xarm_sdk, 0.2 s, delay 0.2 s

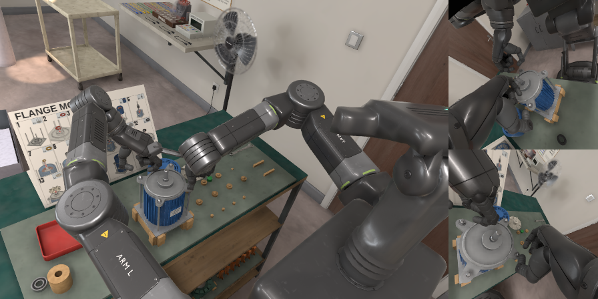R 430 -54 1064, 0 0 -100, 69 -72 0, 6, tips 18 32 106, 18 62 108, 6 44 74, -10 40 66, -22 39 60. L 534 48 1068, -5 -5 -100, 65 76 -7, 21, tips 17 -21 106, 17 -72 108, 6 -44 74, -10 -40 66, -21 -40 59. Base. Camera -4 337 1664, 52 -59 -62, -64 -75 17
right.set_servo_cartesian([430.4, -53.6, 1064.0, -180.0, 0.0, 43.8])
right.set_gripper_position(50)
right.move_thumb(17.7, 32.0, 106.3)
right.move_index(17.9, 61.9, 107.5)
right.move_middle(6.2, 43.5, 74.4)
right.move_ring(-9.9, 40.1, 66.3)
right.move_little(-21.5, 39.1, 59.8)
left.set_servo_cartesian([534.3, 47.8, 1068.1, -176.2, -0.1, 139.4])
left.set_gripper_position(190)
left.move_thumb(16.6, -21.4, 106.4)
left.move_index(16.5, -72.1, 108.2)
left.move_middle(6.2, -43.7, 74.2)
left.move_ring(-9.7, -40.4, 65.8)
left.move_little(-21.1, -39.5, 59.0)
base.move(0.0, 0.0, 0.0)

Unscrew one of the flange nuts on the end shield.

right.set_servo_cartesian([430.9, -52.9, 1064.0, -180.0, 0.1, 43.8])
right.set_gripper_position(47)
right.move_thumb(17.7, 31.9, 106.3)
right.move_index(17.6, 62.0, 107.6)
right.move_middle(6.1, 43.7, 74.9)
right.move_ring(-9.3, 40.1, 65.7)
right.move_little(-21.1, 38.9, 60.2)
left.set_servo_cartesian([533.3, 47.3, 1062.9, -176.1, -0.2, 139.1])
left.set_gripper_position(195)
left.move_middle(6.3, -43.7, 74.3)
left.move_ring(-9.7, -40.4, 65.9)
left.move_little(-21.2, -38.7, 59.7)
base.move(0.1, 0.0, 0.0)
